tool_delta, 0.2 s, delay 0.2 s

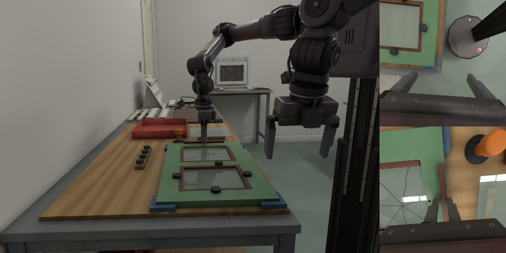R 50 280 970, 1 100 0, -2 0 100, 20. L 229 187 529, 0 98 20, 100 0 2, 110. Camera 330, 0 23 97, 100 2 0

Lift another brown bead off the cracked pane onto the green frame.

R500448486494500500500 L500500500
